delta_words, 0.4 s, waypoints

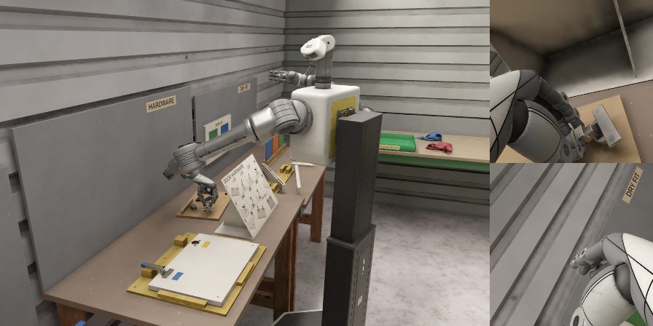R 161 189 2134, -97 -11 -23, -23 4 97, 104, tips 9 -10 133, 25 112 135, 7 113 135, -11 113 131. L -179 753 1699, 0 100 -6, -99 0 -11, 10, tips 16 -37 134, 26 -63 135, 8 -64 135, -11 -45 62. Base. Camera 809, 0 31 95, 100 0 0

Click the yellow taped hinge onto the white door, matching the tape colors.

R right 1 near 1 tipaway 0 L left 3 up 41 near 27 tipaway 8 ccw 8 tipleft 7 close 10t502477491i497512495m499511495r500498498 B500500500
